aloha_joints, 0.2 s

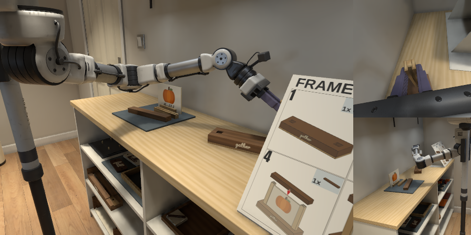R joints -57 75 79 103 97 50 7, 859 -81 148, 53 -61 -58, -75 -66 0, 19. Torso joints 667. Base. Camera 395 -586 327, 27 91 -32, 96 -28 0
[-0.988, 1.307, 1.381, 1.799, 1.690, 0.866, 0.122, 0.17, 0.667, 0.000, 0.000, 0.000]

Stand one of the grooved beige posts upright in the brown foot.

[-0.988, 1.306, 1.382, 1.799, 1.691, 0.866, 0.122, 0.38, 0.667, 0.000, 0.000, 0.000]
